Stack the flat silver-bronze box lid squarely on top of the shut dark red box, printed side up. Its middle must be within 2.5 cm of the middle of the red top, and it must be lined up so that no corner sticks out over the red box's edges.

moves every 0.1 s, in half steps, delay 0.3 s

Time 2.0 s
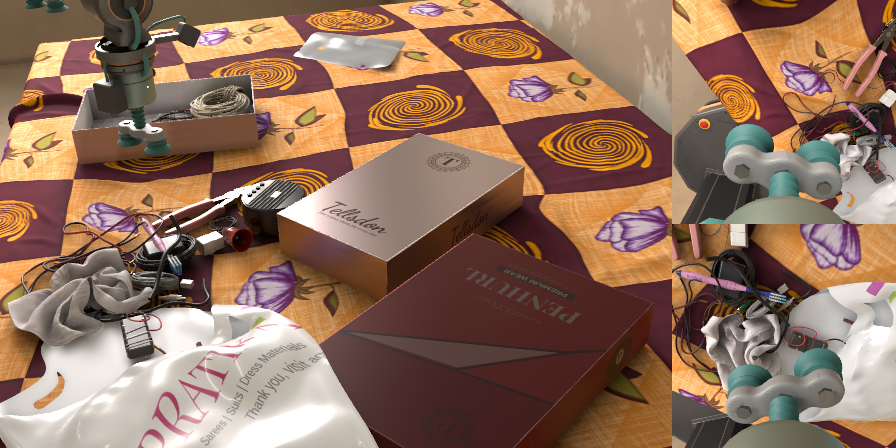C531 R435614493501600501583500444040e409487494 L390589562501600500582500443040e323514567

hold
R509502503
R524504511
R545510522
R564516530
R578520534
R585522538
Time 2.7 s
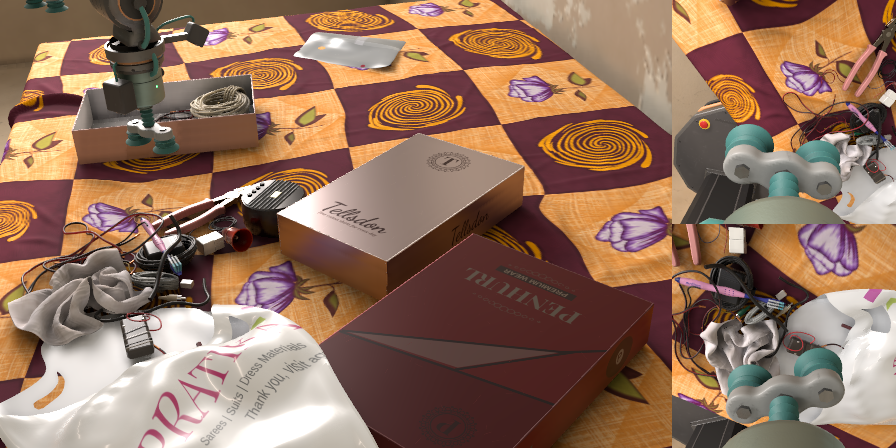C531 R440615496501600501583500444040e411490494 L390589561501600500582500443040e323514567

R588524539
R588528541
R586532540
R585534538
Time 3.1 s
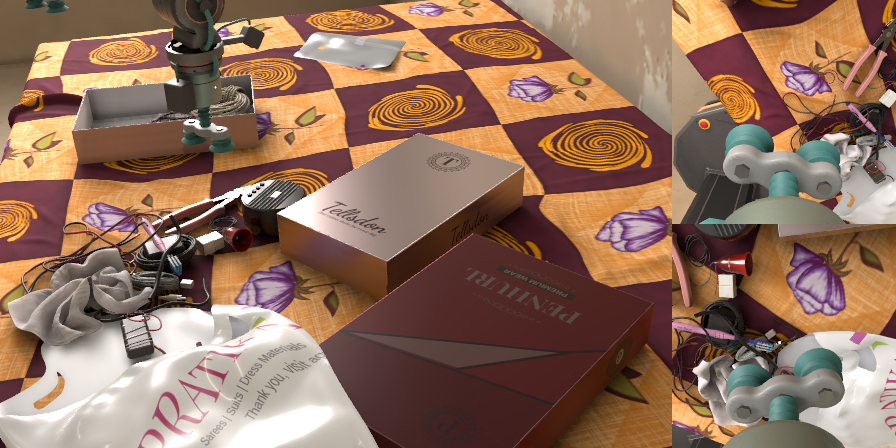C531 R458620505500600501583500444040e418500495 L390589561501600500582500443040e323514567

R583540539500500500500
R581546537
R576554535
R569560533
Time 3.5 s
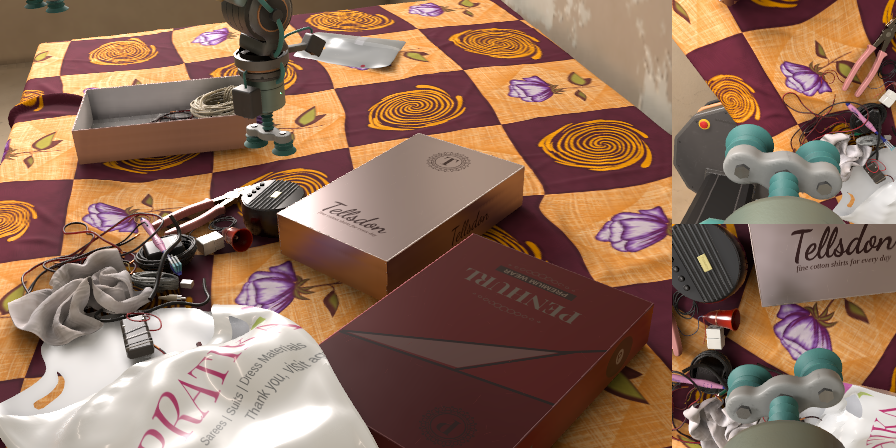C531 R477627514499600500583501444040e427516495 L390589561501600500582500443040e323514567

R554562525
R536560516
R519550509
R508538506
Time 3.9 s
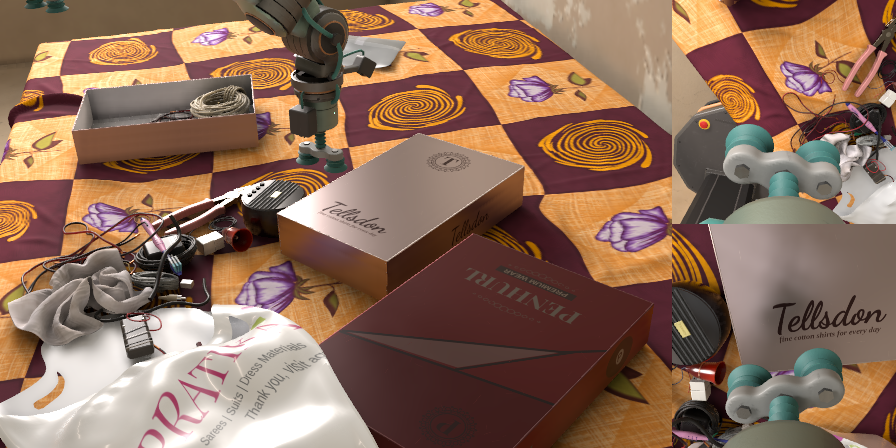C531 R492640521499600500583501444040e434539493 L390590562501600500582500443040e323514567

R501522504
R500510500
hold
hold
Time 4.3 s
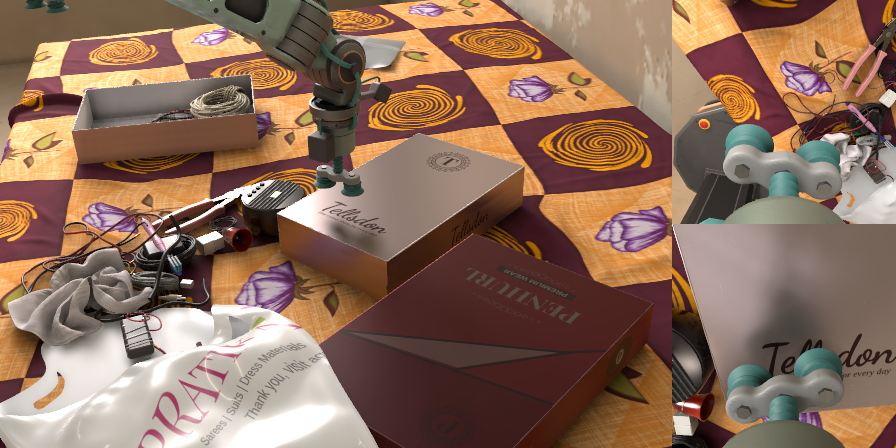C531 R494648522500600500583500444040e434552492 L390589561501600500582500443040e323514567

R500500500500500500460
R500512500
R500524500497498499500
R499526498
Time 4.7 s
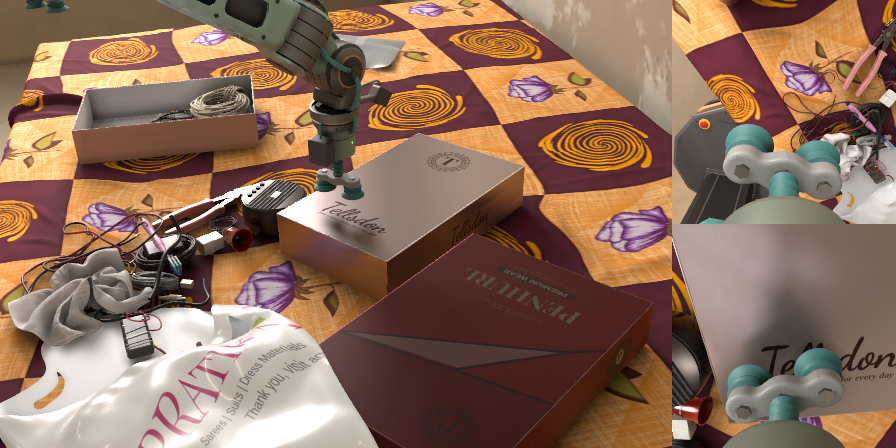C531 R495648522500600500583500444040e434552491 L390589561501600500582500443040e323514567

R500524500500500500500
R500520500
R500516500
R500510500
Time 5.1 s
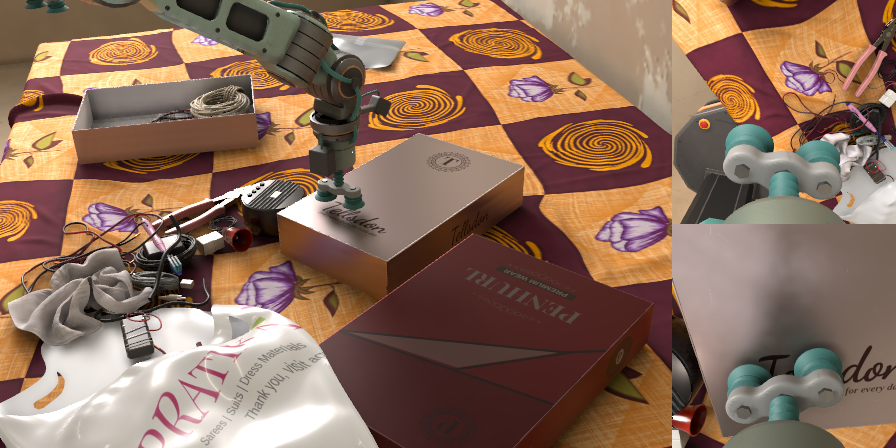C531 R495654522500600499583500444000e434559491 L390590562501600500582500443040e323514567

hold
hold
hold
R500490500
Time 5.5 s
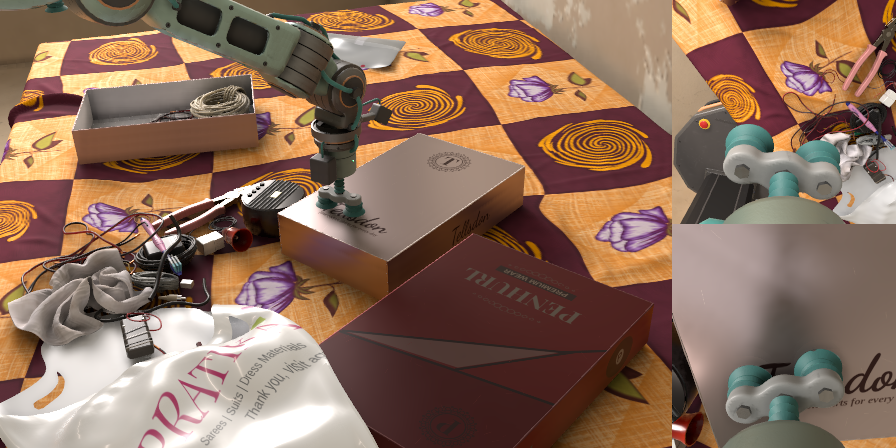C531 R495656522500600500583500444000e434562490 L390589561501600500582500443040e323514567

R500472500
R500446500
R499428498
R501414491
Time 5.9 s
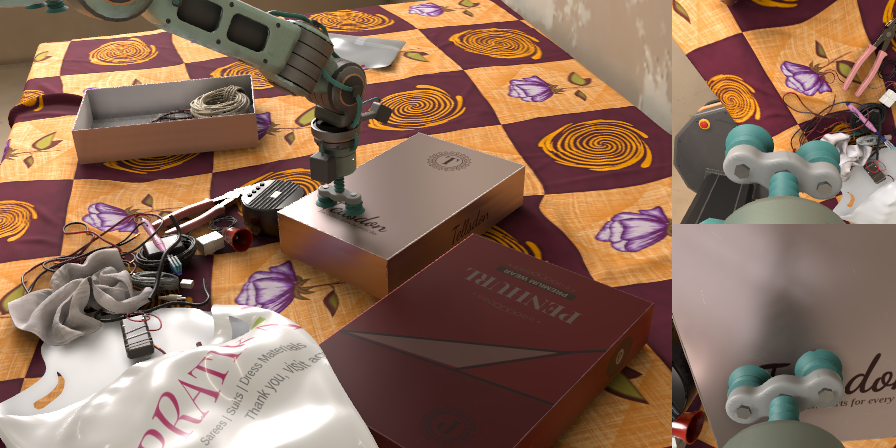C531 R495653522500600500583500444000e434558491 L390590562500600500582500443040e323514567

R504412478
R507430450
R513456421
R514478403
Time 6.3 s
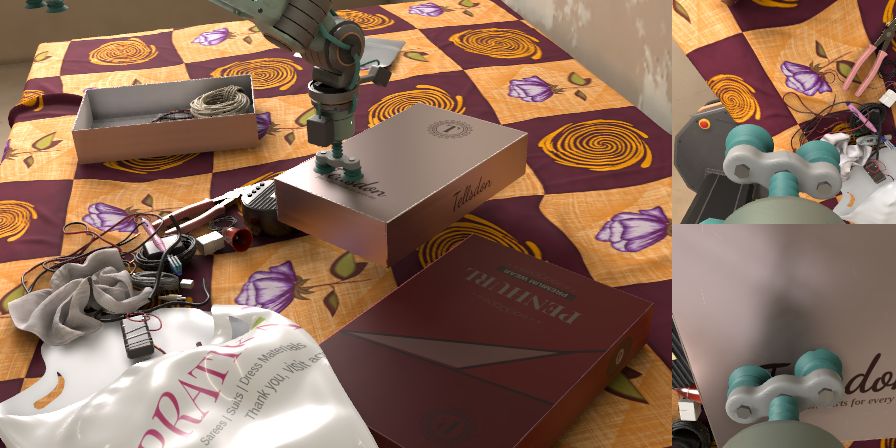C531 R495636519500600500583500444000e434539492 L390589562500600500582500443040e323514567

R515492401
R514498399
R514498399
R515498401
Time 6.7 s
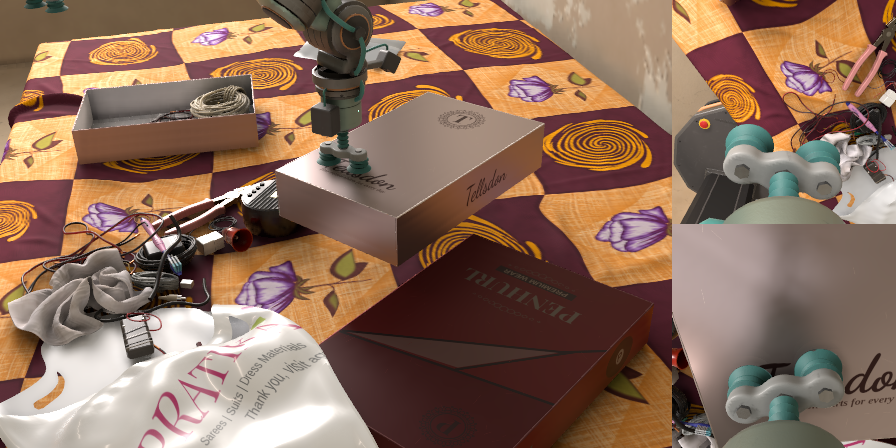C531 R498630500500600500583500444000e437529484 L390589561501600500582500443040e323514567

R514500399
R515500401
R515498401
R514498399
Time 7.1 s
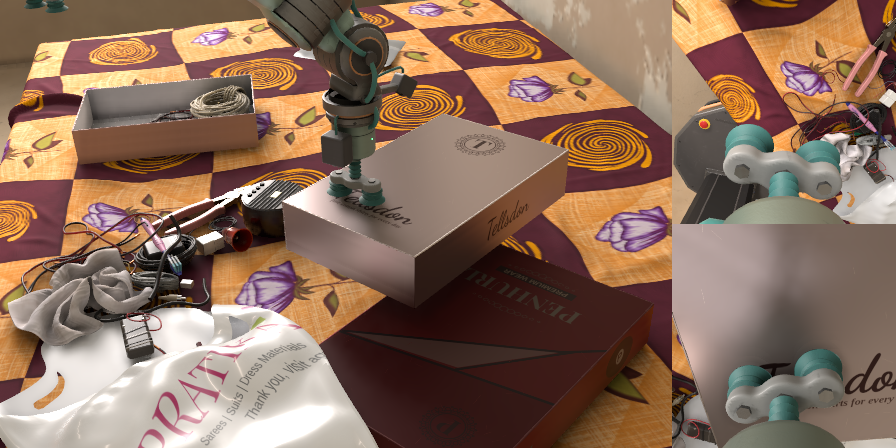C531 R501630478500600500583500444000e440527473 L390589562501600500582500443040e323514567

R514500399499502498500
R514502403
R513506408
R511512421
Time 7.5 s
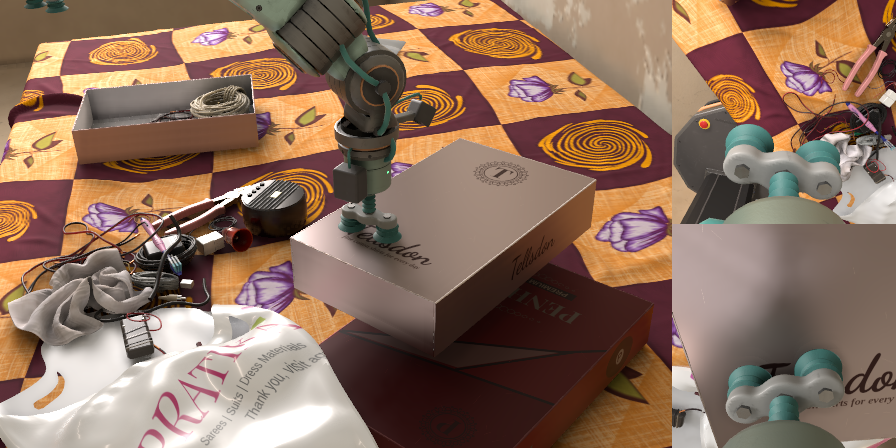C531 R505630456500600499583500444000e443528461 L390589562501600500582500443040e323514567

R509516436
R508518458
R505518475
R501512489
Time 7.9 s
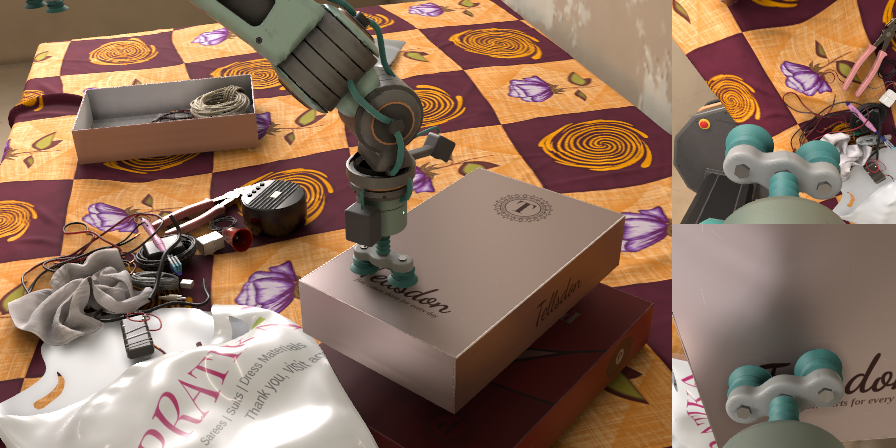C531 R508632439500600499583499444000e445533450 L390589561501600500582500443040e323514567

hold
hold
hold
R499510498503500501500
